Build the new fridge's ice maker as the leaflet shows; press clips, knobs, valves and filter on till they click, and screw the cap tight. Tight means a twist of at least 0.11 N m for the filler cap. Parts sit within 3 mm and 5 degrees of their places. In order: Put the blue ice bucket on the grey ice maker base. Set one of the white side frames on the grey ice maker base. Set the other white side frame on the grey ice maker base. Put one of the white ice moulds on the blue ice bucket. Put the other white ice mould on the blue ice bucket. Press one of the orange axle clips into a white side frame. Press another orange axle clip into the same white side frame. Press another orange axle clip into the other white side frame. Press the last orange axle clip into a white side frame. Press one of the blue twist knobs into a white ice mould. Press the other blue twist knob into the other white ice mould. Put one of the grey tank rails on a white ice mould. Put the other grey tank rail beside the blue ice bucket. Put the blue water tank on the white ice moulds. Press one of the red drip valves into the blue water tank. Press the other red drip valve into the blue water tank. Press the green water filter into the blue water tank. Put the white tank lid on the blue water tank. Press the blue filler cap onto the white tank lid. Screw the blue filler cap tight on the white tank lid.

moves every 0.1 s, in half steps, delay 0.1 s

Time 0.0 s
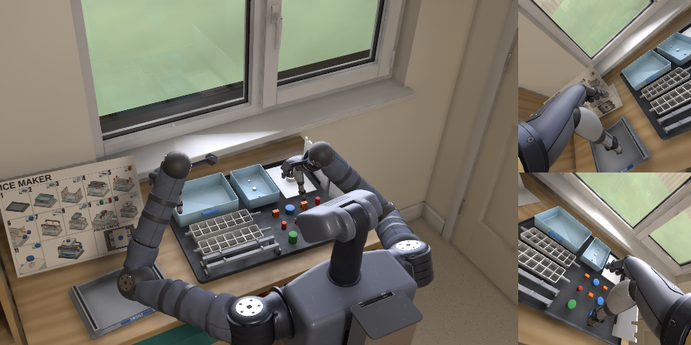C539 R537823630500600500455500589096t515488623i521606624m504606625r487607622l472604602e605831606 L448799586500600500545500411096t515512623i521394624m504394625r487393622l472396602e433810517

hold
L502498508507500500500e495498492
L507496523517502499500e492498486
L511496535525502497500e490498479
L513496544533502497500e489502476
L512494548537502498500e495520482
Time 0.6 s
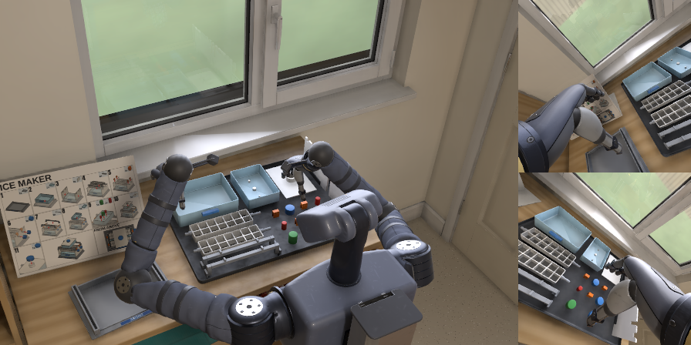C539 R537823630500600500455500589096t515488623i521606624m504606625r487607622l472604602e605831606 L450799593501599514544512411096t515512623i521394624m504394625r487393622l472396602e432810515

L516494550538502496500e501532491
L515492547538502496500e509544501
L512488541538502496500e510548499
L510486533537502498500e509544494
L510484525539502499500
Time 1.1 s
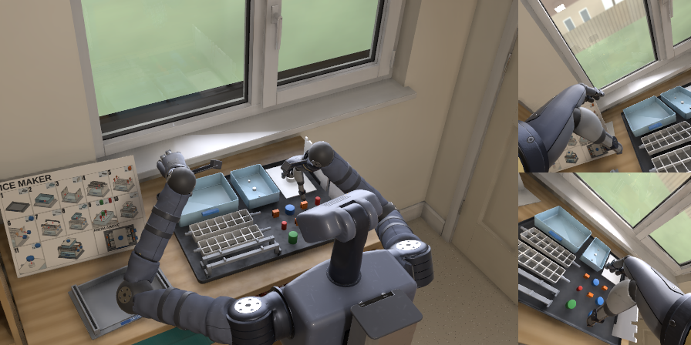C539 R537823630500600500455500589096t515488623i521606624m504606625r487607622l472604602e605831606 L454796607504588548543541420096t515512623i521394624m504394625r487393622l472396602e432818513

L509480520539500499500
L508478517539500499500
L507478512539502499500
L506478506537502498500
L504476500538500500500
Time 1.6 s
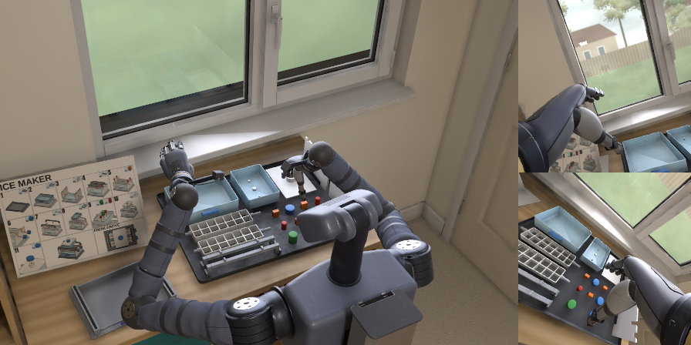C539 R537823630500600500455500589096t515488623i521606624m504606625r487607622l472604602e605831606 L456789612506565576542567439096t515512623i521394624m504394625r487393622l472396602e435829510

L506474494538500503500
L505474489537500502500
L504474483537500502500
L502476478537498505500
L504478474537498505500
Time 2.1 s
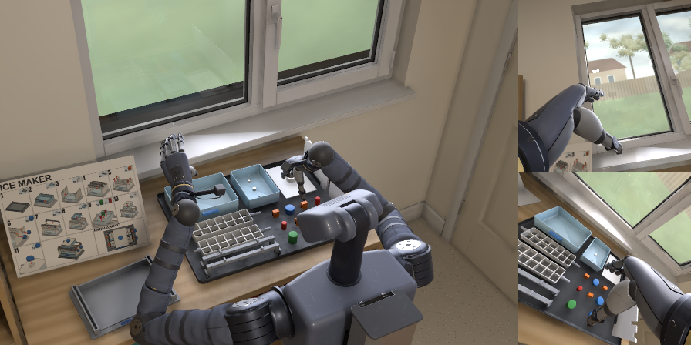C539 R537823630500600500455500589096t515488623i521606624m504606625r487607622l472604602e605831606 L457781610505535593540585466096t515512623i521394624m504394625r487393622l472396602e440842506

L504478467536498506500
L507480459537498509500
L507482452537498512500
L509484449535496513500
L511486445534496514500
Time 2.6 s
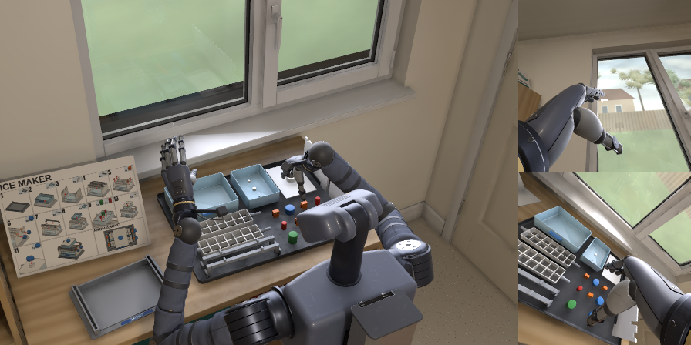C539 R537823630500600500455500589096t515488623i521606624m504606625r487607622l472604602e605831606 L458774599501502600533595498096t515512623i521394624m504394625r487393622l472396602e451857502

L515490443534496514500
L520496439531496518500
L525502435530496524500
L528506433529496525500
L531508432527496524500
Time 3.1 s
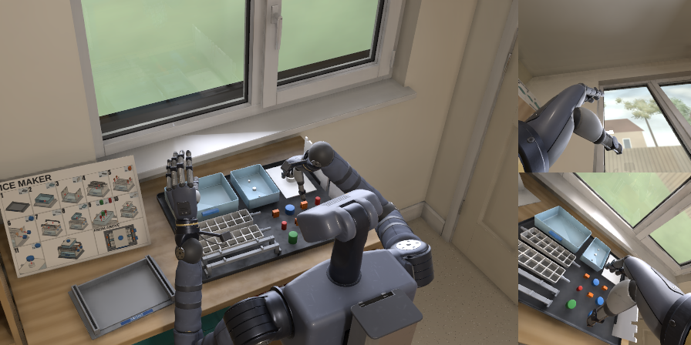C539 R537823630500600500455500589096t515488623i521606624m504606625r487607622l472604602e605831606 L464772580500470595512595530096t515512623i521394624m504394625r487393622l472396602e470873495

L536514435523496527500
L544522438518496531500
L550528440514496535500e530518448
L551532442512496536500e528514444
L544530452511498531500
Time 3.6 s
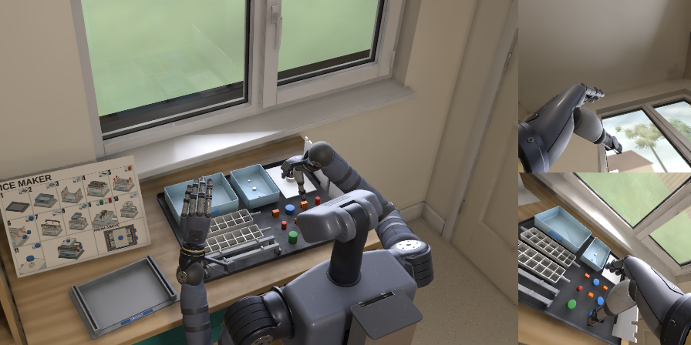C539 R537824630500600500455500589096t515488623i521606624m504606625r487607622l472604602e605831606 L475777565506457590486589544096t515512623i521394624m504394625r487393622l472396602e480878484

L536522461508498524500
L524514477505500515500
hold
hold
L499500502500500500500
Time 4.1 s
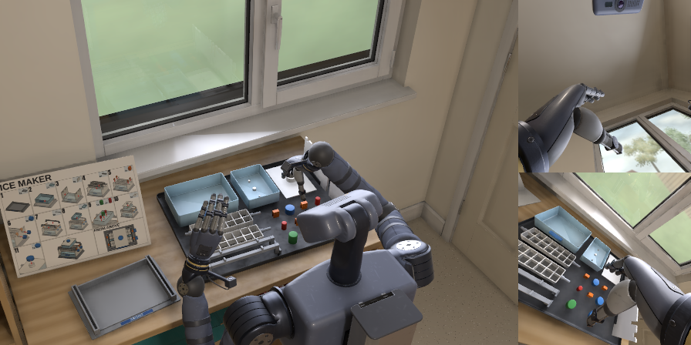C539 R537823630500600500455500589096t515488623i521606624m504606625r487607622l472604602e605831606 L482781557512453588472583548096t515512623i521394624m504394625r487393622l472396602e484879476

L500500500
R501498498 L501498498
R500492500e500494500 L501492498e497494501
R500482500e500482500 L500482500e499482502
R500470500e500470500 L500470500e502470501
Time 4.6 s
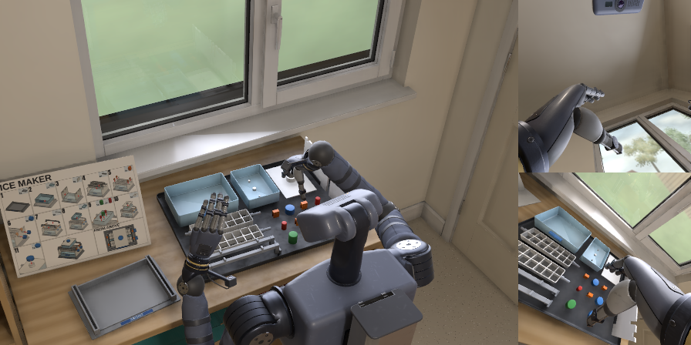C539 R537822630500600500455500589096t515488623i521606624m504606625r487607622l472604602e605830606 L482780557512453588472583548096t515512623i521394624m504394625r487393622l472396602e483879476

R501460498e500462500 L500460500e500462500
R500452500e497456501 L500452500e493456503
R500448500e496452502 L500448500e490454505
R500454500e499454502 L500454500e494458501
R498458499e500458500 L500460500e500460500
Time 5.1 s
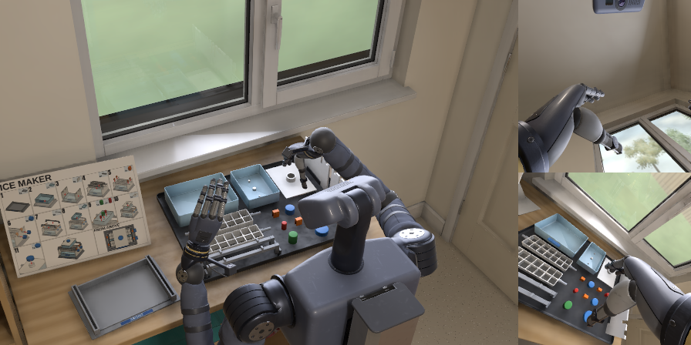C539 R537810630500600500455500589096t515488623i521606624m504606625r487607622l472604602e605819606 L482767558512453588472583548096t515512623i521394624m504394625r487393622l472396602e482868477

R500460500e500460500 L500460500e500460500
R500462500e501462498 L500460500e503460499
R500462500e501462498 L500460500e503460499
R501458498e500460500 L500460500e501460498
R501458498e500458500 L501458498e500460500
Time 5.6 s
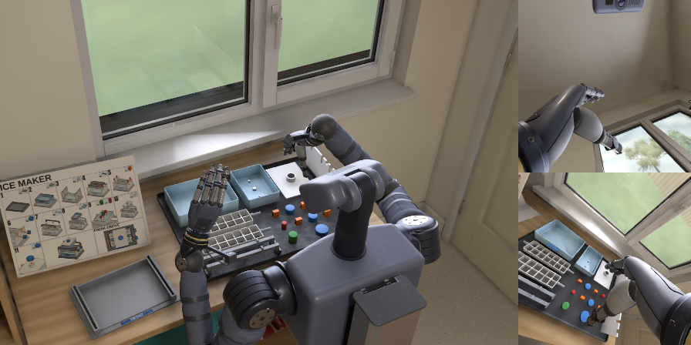C539 R537798630500600500455500589096t515488623i521606624m504606625r487607622l472604602e605806606 L482755558511453588472583548096t515512623i521394624m504394625r487393622l472396602e482855477

R500458500e500458500 L501458498e500460500
R500460500e500460500 L500460500e500460500
R500462500e500462500 L500462500e501460498
R500462500e500462500 L500462500e503460499
R500460500e500460500 L500460500e502460501
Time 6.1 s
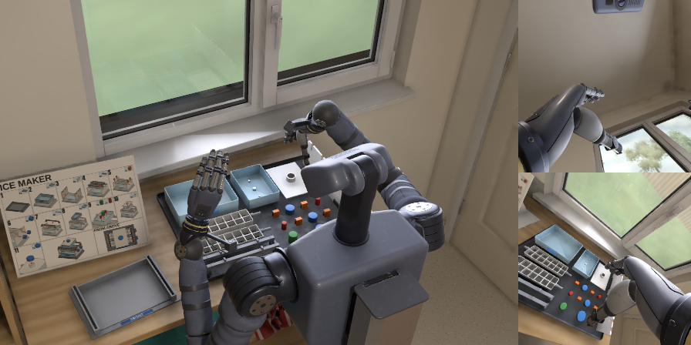C539 R537788630500600500455500589096t515488623i521606624m504606625r487607622l472604602e605797606 L482745558512453588472583548096t515512623i521394624m504394625r487393622l472396602e482846476

R500458500e500458500 L500460500e500460500
R500462500e500460500 L500462500e501460498
R500470500e504466498 L500470500e510462495
R500480500e505476496 L500480500e513472494
Le507486497
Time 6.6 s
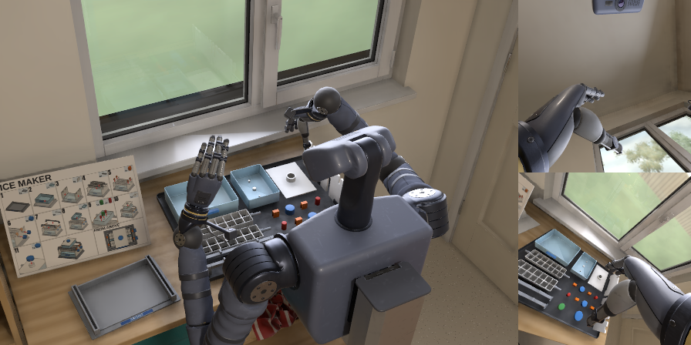C539 R537778630500600500455500589096t515488623i521606624m504606625r487607622l472604602e605786606 L482735558512453588472583548096t515512623i521394624m504394625r487393622l472396602e483835476

hold
L500498500
hold
hold
R501498498 B500500501
B500500507
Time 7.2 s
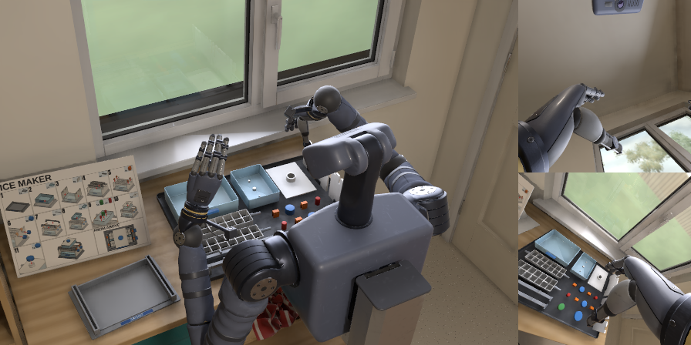C539 R537778630500600500455500589096t515488623i521606624m504606625r487607622l472604602e605785606 L482735558512453588472583548096t515512623i521394624m504394625r487393622l472396602e484833476

B500500520
L497500498 B500500535
R494498498 B500500547
B500500558
B500500566
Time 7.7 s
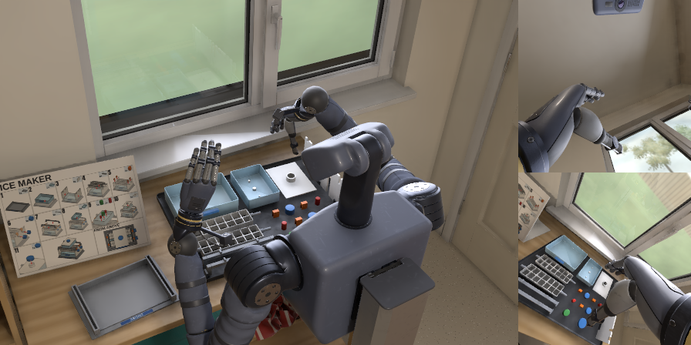C539 R524778627500600500447500585096t515488623i521606624m504606625r487607622l472604602e594785609 L476735550503453588467583545096t515512623i521394624m504394625r487393622l472396602e485833468

R500500497 B500500571
B500500573
B500500573
B500500569
B500500563
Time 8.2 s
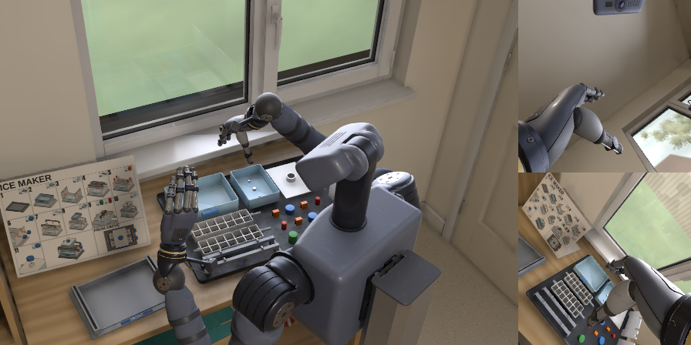C539 R488778611500600500427500568096t515488623i521606624m504606625r487607622l472604602e561785613 L463735524480453586457583535096t515512623i521394624m504394625r487393622l472396602e493833448

B500500554
B500500543
B500500530
R502500504 B500500516
R503500505 L502500504 B504500504
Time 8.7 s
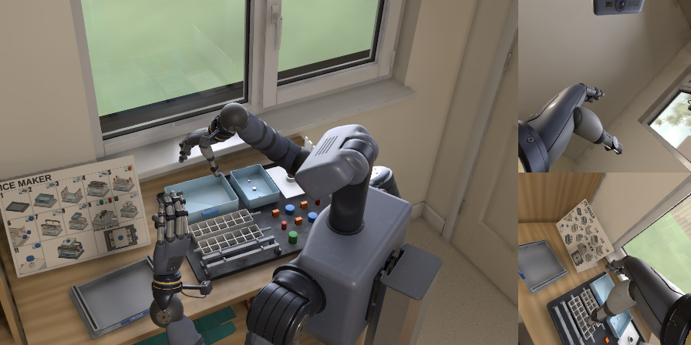C539 R466778594500600500415500553096t515488623i521606624m504606625r487607622l472604602e537785610 L458735504464453581451583526096t515512623i521394624m504394625r487393622l472396602e502833435

B516500499
L498500505 B532500499
B544500500
R486508507 B550500500
B549500500
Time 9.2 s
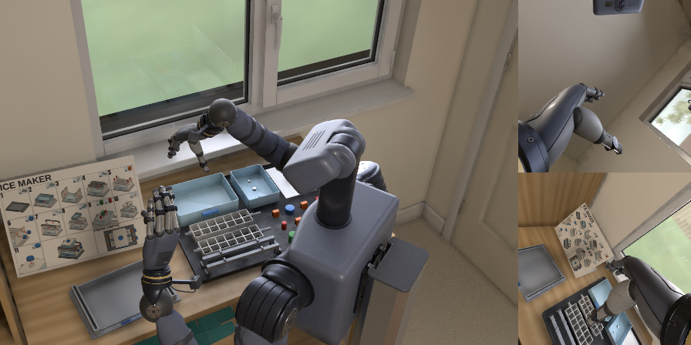C539 R456777600500600500415499552096t515488623i521606624m504606625r487607622l472604602e526785616 L449734510463453580450583526096t515512623i521394624m504394625r487393622l472396602e492833441

B541500500
B527500500
B511500500
hold
hold
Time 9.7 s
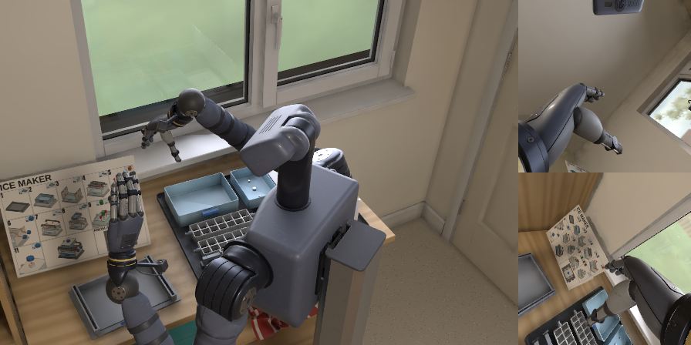C539 R439778610501600500415501552096t515488623i521606624m504606625r487607622l472604602e511785626 L431735521463453580451583526096t515512623i521394624m504394625r487393622l472396602e477833451

hold
hold
hold
hold
hold
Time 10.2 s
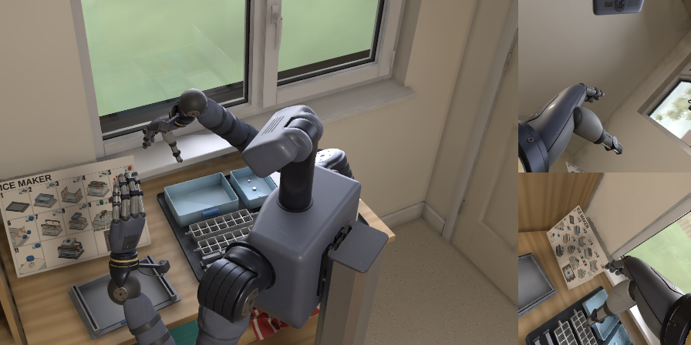C539 R440778610500600500415500552096t515488623i521606624m504606625r487607622l472604602e511785626 L432735520463453580451583526096t515512623i521394624m504394625r487393622l472396602e477833451

hold
hold
E497501
E478508
E448520
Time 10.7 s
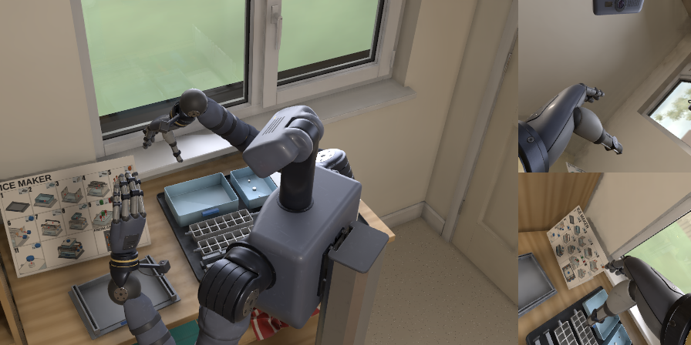C539 R440778610500600500415500552096t515488623i521606624m504606625r487607622l472604602e511785626 L432735520463453580451583526096t515512623i521394624m504394625r487393622l472396602e477833451

E417532
E399539
E401538
E424529
hold
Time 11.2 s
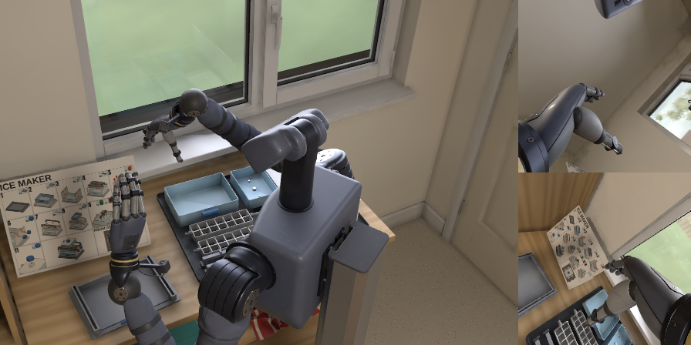C539 R440778610500600500415500552096t515488623i521606624m504606625r487607622l472604602e511785626 L432735519463453580451583526096t515512623i521394624m504394625r487393622l472396602e477833451

hold
hold
hold
hold
hold
hold
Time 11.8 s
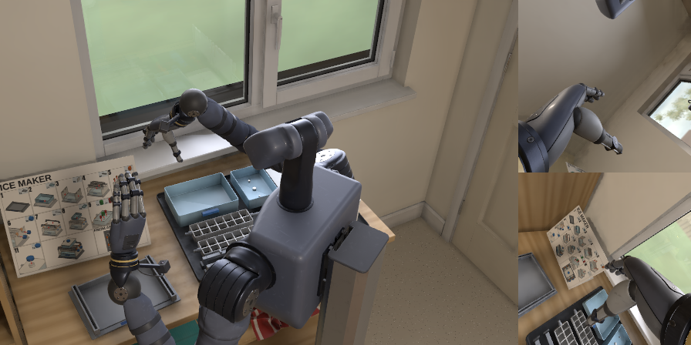C539 R440778610500600500415500552096t515488623i521606624m504606625r487607622l472604602e511785626 L432735520463453580451583526096t515512623i521394624m504394625r487393622l472396602e477833451

hold
Ri501500500r500494501l500499500
Ri502500500m501500500r500467498l502482507
Rm502500500r502439474l505451500
Ri502500500r502446453l507438474
Rr504471452l505458454
Rr502493474
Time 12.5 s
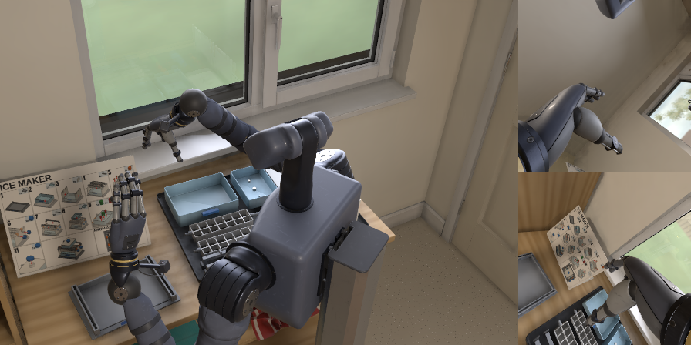C539 R440778610500600500415500552096t515488623i524605624m506606625r490542586l477543590e511785626 L432735520463453580451583526096t515512623i521394624m504394625r487393622l472396602e477833451

Rr500499492l501500481
Rr500500495l501501493
R504510505500502500500t500507501i500490501m500493500r500501496e512500508
R512534515500506500500t500512501i500485501m500488500e540500523
R523558527500512500500t500512501i500487500m500488500e566500535
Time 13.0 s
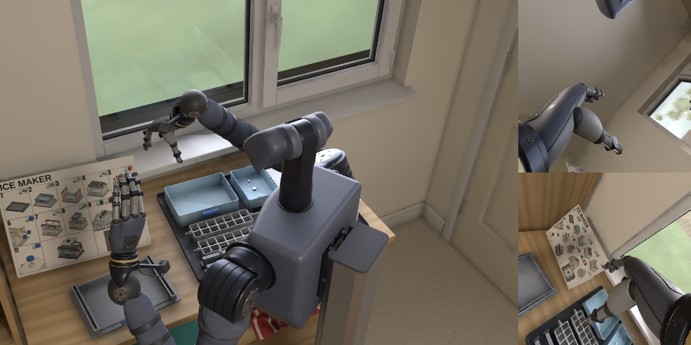C539 R441779610500600500415500553094t515492624i524599626m506602625r490540567l479540560e512785626 L432735519463453580451583526096t515512623i521394624m504394625r487393622l472396602e477833451

R531576537500516500500t500512500i500489500m500488500e582500538
R534588540500518500500t500513500i500488500m500488500e584512528
R534590540499518502500t500513500i500488500m500488500
R532590539499518502500t500512500i500488500m500488500
R532590539500520500500t500511500i500495500m500488500
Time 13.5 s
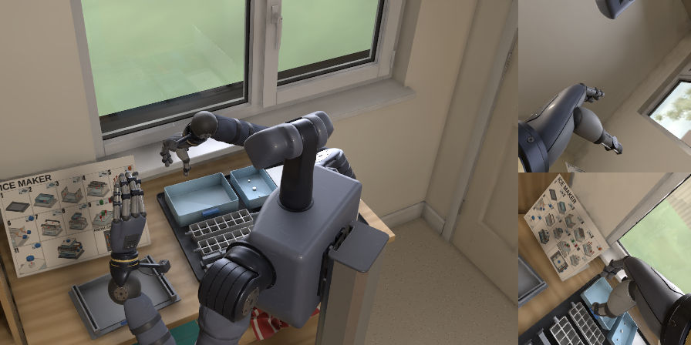C539 R449802621500600500425500566053t515512624i524578625m506582625r490540567l479540560e532788634 L432735520463453580451583526096t515512623i521394624m504394625r487393622l472396602e477833451

R534590540500520500500t500503500i500496500m501495500
R534590543500518500500t500502500m501496500
R534590543500518500500
R534590540500518500500t501513498i499493499m500493498r500500498l500500499
R532588539500518500500t500502500i500499500m500499500r500500499l500499500
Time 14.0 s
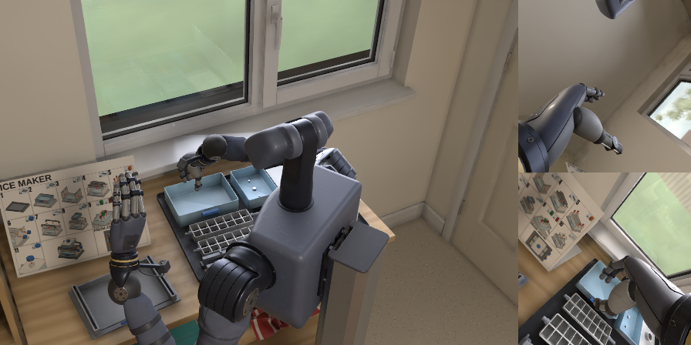C539 R458827632500600500437500578038t515519624i524573625m507572625r490540567l479540560e549796632 L432735520463453580451583526096t515512623i521394624m504394625r487393622l472396602e477833451

R532588539500520500500i500501500
R534590540502520501500t499496501
R534588540502518501500
R530578535500516500500
R522562528500514500500
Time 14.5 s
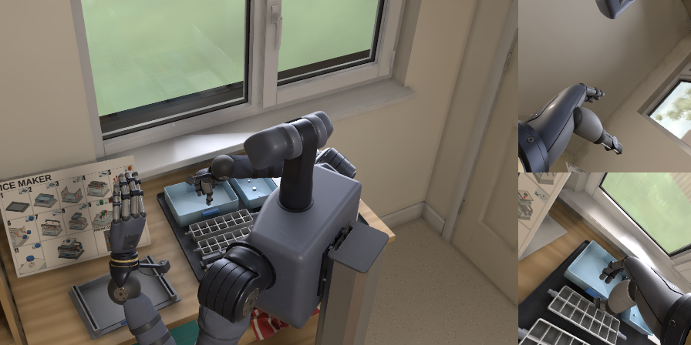C539 R467851643500600500452500588036t515521625i524572625m507572625r490540566l479539560e560801629 L432735520463453580451583526096t515512623i521394624m504394625r487393622l472396602e477833451

R514542519
R507518507501504498500
hold
hold
hold
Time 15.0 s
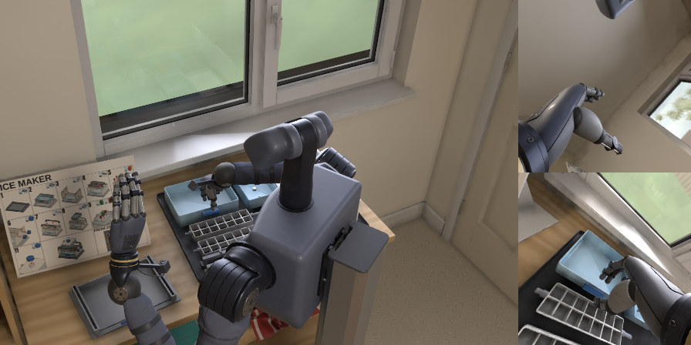C539 R470858646500600500457500590036t515522625i524572625m507572625r490540566l479539560e561803627 L432735519463453580451583526096t515512623i521394624m504394625r487393622l472396602e477833451

hold
R499516502
R500530504501502503500
R501534503
R500532500500500500500
R500530500
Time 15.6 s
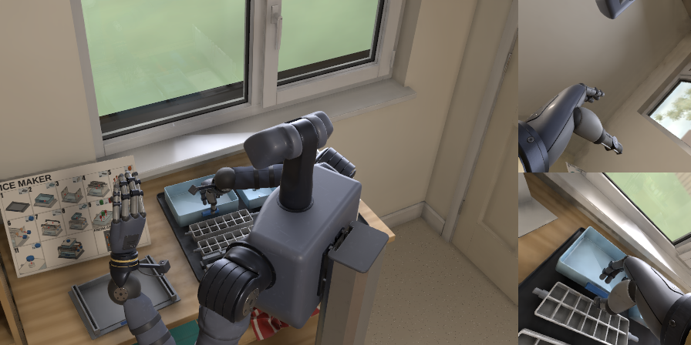C539 R469864647499600500458500591036t515522625i524572625m507572625r490540566l479539560e561805625 L432735520463453580451583526096t515512623i521394624m504394625r487393622l472396602e477833451

R500526500
R500516500
hold
hold
R501500498t500506500i500496500m500496500
Ri500495500m500495500
